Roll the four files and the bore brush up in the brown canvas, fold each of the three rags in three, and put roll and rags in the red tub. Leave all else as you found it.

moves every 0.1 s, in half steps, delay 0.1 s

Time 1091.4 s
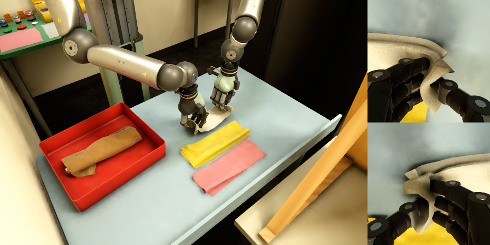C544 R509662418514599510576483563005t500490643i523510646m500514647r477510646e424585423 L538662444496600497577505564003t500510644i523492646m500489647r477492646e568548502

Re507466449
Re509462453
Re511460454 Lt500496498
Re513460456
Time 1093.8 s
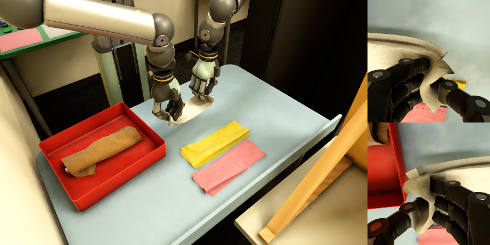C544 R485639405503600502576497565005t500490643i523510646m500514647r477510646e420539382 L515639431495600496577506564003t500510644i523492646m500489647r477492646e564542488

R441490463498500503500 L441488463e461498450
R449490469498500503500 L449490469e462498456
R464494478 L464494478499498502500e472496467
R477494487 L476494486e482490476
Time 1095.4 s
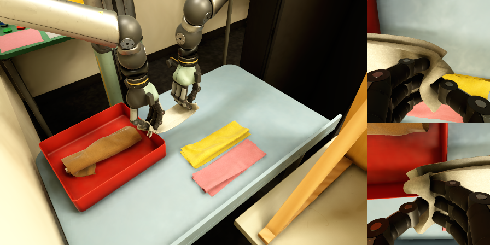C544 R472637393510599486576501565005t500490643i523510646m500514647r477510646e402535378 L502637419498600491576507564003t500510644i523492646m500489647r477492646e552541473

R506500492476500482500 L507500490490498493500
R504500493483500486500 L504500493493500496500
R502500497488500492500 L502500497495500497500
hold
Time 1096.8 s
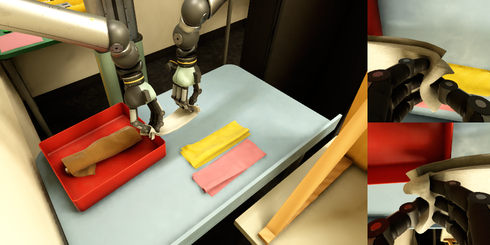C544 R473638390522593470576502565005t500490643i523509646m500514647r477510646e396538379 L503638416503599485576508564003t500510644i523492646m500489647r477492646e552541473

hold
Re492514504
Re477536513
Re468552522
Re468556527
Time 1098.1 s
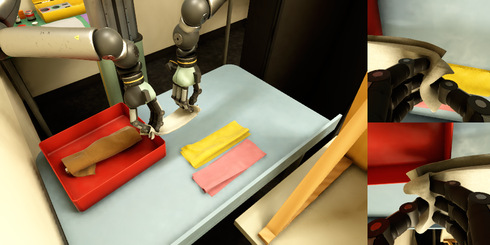C544 R473638390523593470576502565005t500490643i523509646m500514647r477510646e383566396 L503638416503599485576508564003t500510644i523492646m500489647r477492646e552541473

Re499556557
Re504554560
Re509552563
Re512550568
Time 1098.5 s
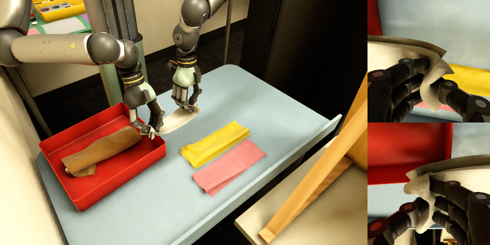C544 R473638390523593470576502565005t500490643i523509646m500514647r477510646e382578409 L503638416503599485576508564003t500510644i523492646m500489647r477492646e552541473

Re517548571
Re521544574
Re524540573
Re522534572
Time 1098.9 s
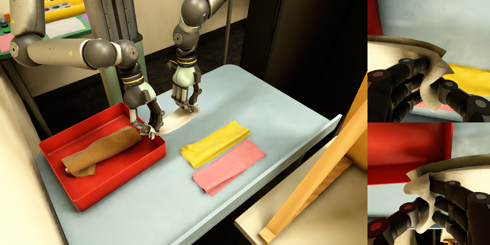C544 R473638390523593470576502565005t500490643i523509646m500514647r477510646e385588424 L503638416503599485576508564003t500510644i523492646m500489647r477492646e552541473

Re520526568
Re515520560
Re509514552
Re503510543
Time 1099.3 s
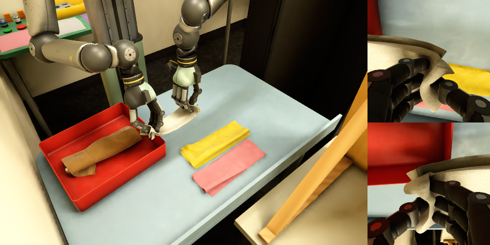C544 R473638390523593470576502564005t500490643i523509646m500514647r477510646e389595440 L503638416503599485576508564003t500510644i523492646m500489647r477492646e552541473

Re498504532
R498498503
hold
hold
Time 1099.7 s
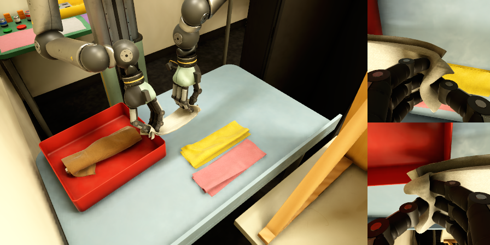C544 R473638390523593470576502564005t500490643i523509646m500514647r477510646e389597448 L503638416503599485576508564003t500510644i523492646m500489647r477492646e552541473

hold
hold
hold
R501498503
Re507502519
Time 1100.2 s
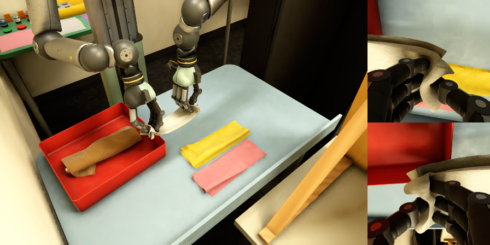C544 R473638390523592470576502564005t500490643i523509646m500514647r477510646e388596447 L503638416503599485576508564003t500510644i523492646m500489647r477492646e552541473

Re505504532
Re501504542
Re497504548
R501498503502500501500e496504557
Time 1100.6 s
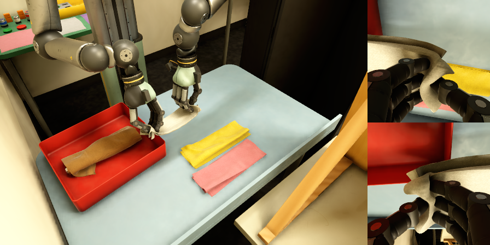C544 R473638390523593470576502564005t500490643i523509646m500514647r477510646e388596448 L503638416503599485576508564003t500510644i523492646m500489647r477492646e552541473

Re493504565
hold
Re488500514
hold
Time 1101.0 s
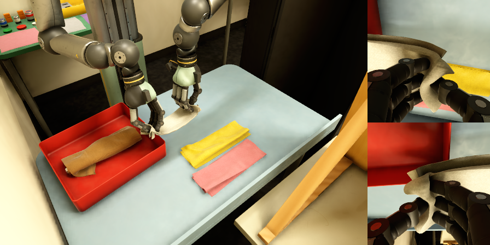C544 R473637390522593470576502564005t500490643i523509646m500514647r477510646e388597457 L503637416503599485576508564003t500510644i523492646m500489647r477492646e552541473

hold
Re497500505
R494498501 L496498499
R479498498502500501500 L482498495502500501500
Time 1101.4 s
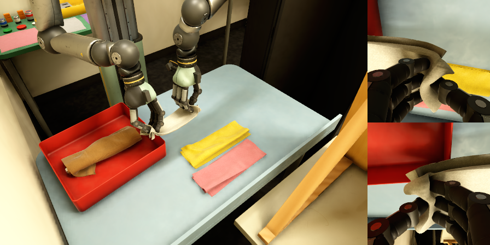C544 R473637389522593470576502564005t500490643i523509646m500514647r477510646e387597459 L503638416503599485576508564003t500510644i523492646m500489647r477492646e552541473

R466496487504500505500 L466496487502500504500
R446494474509500508500 L444496475504500505500
R430494468512500510500 L432496469504500505500
R427496469515500510500 L426496468504500505500
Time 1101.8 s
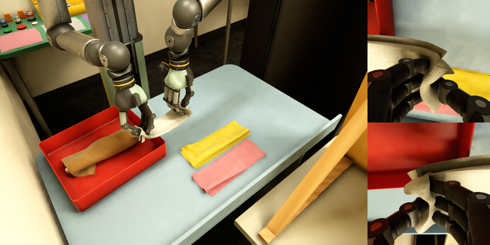C544 R464637385519595475576502565005t500490643i523509646m500514647r477510646e392597465 L494637412500599487576508564003t500510644i523492646m500489647r477492646e547542469

R432496469513500509500 L432496469504500505500
R435496471512500510500 L435496471
R443496474511500509500 L444498475502500501500e444496468
R454496479509500508500 L452498478502500501500e451492472
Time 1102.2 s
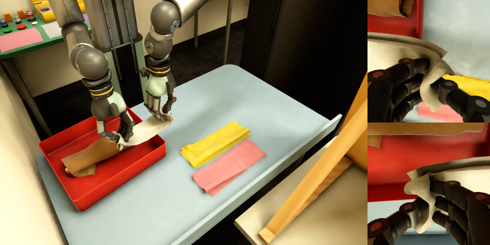C544 R449637379512598485576501565005t500490643i523509646m500514647r477510646e404598469 L480637405497599490576509565003t500510644i523492646m500489647r477492646e534543461

R466498487507500507500 L467498485
R483498493 L484498495
L496498502499500502500
hold
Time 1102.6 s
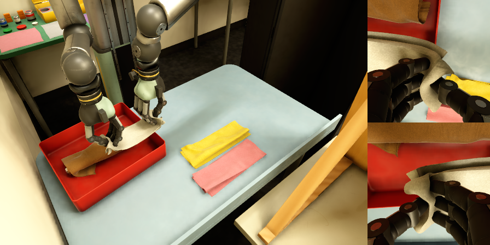C544 R443637376509599489576500565005t500490643i523509646m500514647r477510646e407598465 L473637402497600491576508565003t500510644i523492646m500489647r477492646e526542457

hold
hold
R499498502
B500494500
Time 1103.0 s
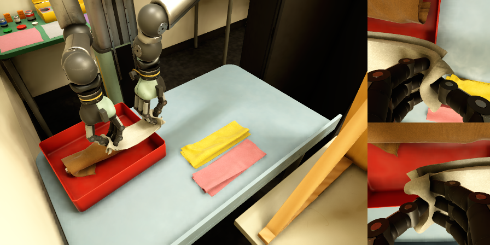C544 R443637376509599489576501565005t500490643i523509646m500514647r477510646e406598465 L474637402496599490576509565003t500510644i523492646m500489647r477492646e526542457

B500482500
B500469501
B500462500
B500463500
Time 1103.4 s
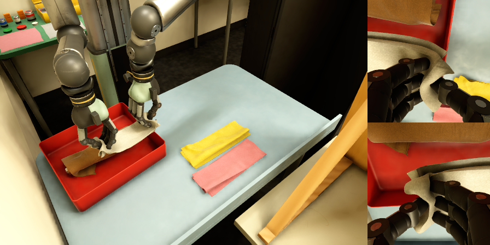C544 R439636373508599488576501565005t500490643i523509646m500514647r477510646e401598461 L469637399496599490576510565003t500510644i523492646m500489647r477492646e521542453

B500474500
hold
hold
hold
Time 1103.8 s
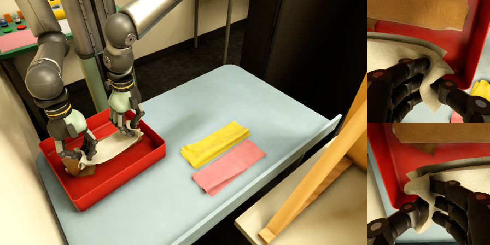C544 R427637364509599490576500565005t500490643i523509646m500514647r477510646e391598454 L457637390497600491576508565003t500510644i523492646m500489647r477492646e512542446

hold
hold
hold
hold
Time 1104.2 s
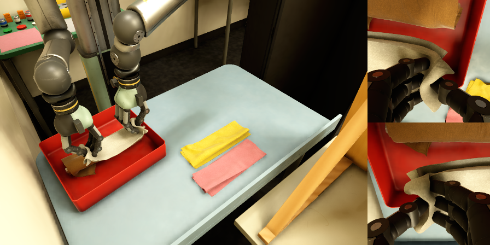C544 R430636366508599489576501565005t500490643i523509646m500514647r477510646e392598455 L460637392496599490576510565003t500510644i523492646m500489647r477492646e512542447

hold
hold
hold
hold
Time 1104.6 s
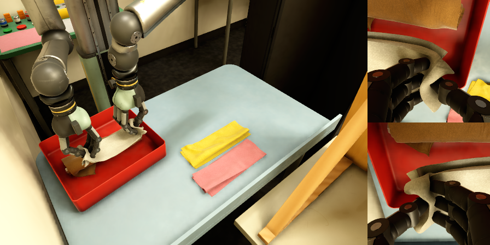C544 R429636365509599489576501565005t500490643i523509646m500514647r477510646e392598455 L459637391496599490576509565003t500510644i523492646m500489647r477492646e512542446

hold
hold
hold
hold
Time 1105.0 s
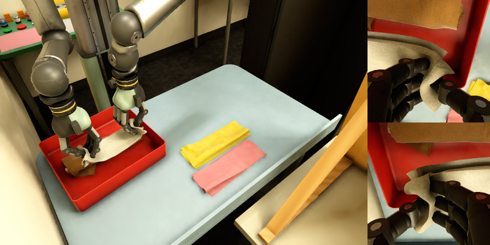C544 R429637365509599489576501565005t500490643i523509646m500514647r477510646e392598455 L459637391496599490576509565003t500510644i523492646m500489647r477492646e512542446

R501508503502500501500 L501510503
R497522501503500502500 L499524502502500501500
R497538498504500505500 L498538499
R498548496506500506500 L498548496504500501500
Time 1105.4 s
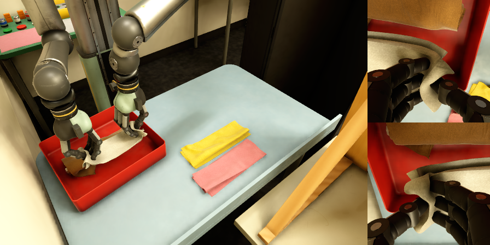C544 R429639365508599490576500565005t500490643i523509646m500514647r477510646e392598454 L459640391496600491576509565003t500510644i523492646m500489647r477492646e511544446

R497552498506500506500 L499554497
R498550499507502504500 L499550497502500501500
R500544500507502504500 L502544501503500499500
R503538499507500504500 L502540501503500499500
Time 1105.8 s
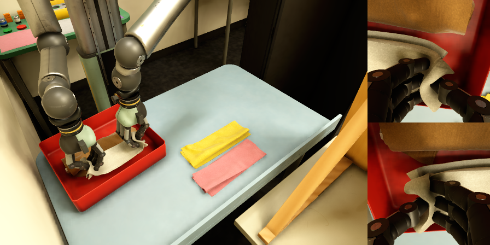C544 R428652364503600496576500565005t500490643i523509646m500514647r477510646e390598450 L459652390495600494576507565003t500510644i523492646m500489647r477492646e505549446

R503530499504500505500 L502530501503500499500
R502522501504500505500 L502522501
R499510502 L502510501
L501502503
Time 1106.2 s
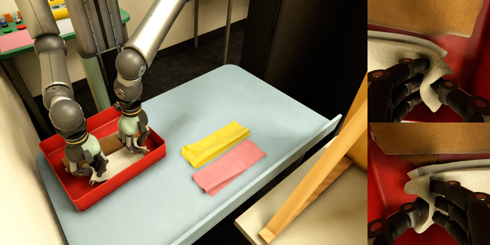C544 R428658364499600500576501565005t500490643i523509646m500514647r477510646e389598446 L459659390496600497576505565003t500510644i523492646m500489647r477492646e499552446

hold
hold
R501504503 L501504503
R502512501 L502512501
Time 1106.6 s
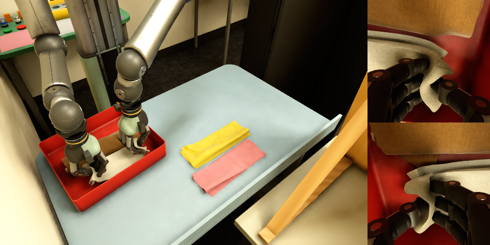C544 R428658364500600500576501565005t500490643i523509646m500514647r477510646e389598446 L459659390496600496576506565003t500510644i523492646m500489647r477492646e498552446

R503518499 L502520501
R503520499 L502522501
R502518501 L502518501
R502512501 L502514501
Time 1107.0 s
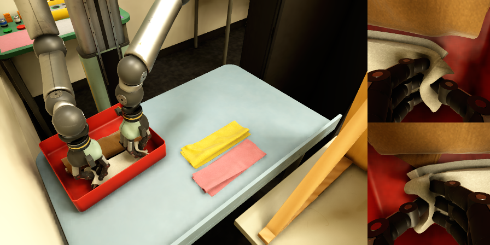C544 R429662363499600500576500565005t500490643i523509646m500514647r477510646e389598445 L459663389496600496576505565003t500510644i523492646m500489647r477492646e495554447

R501506503
hold
R501498503 L501498503
hold
Li500501500
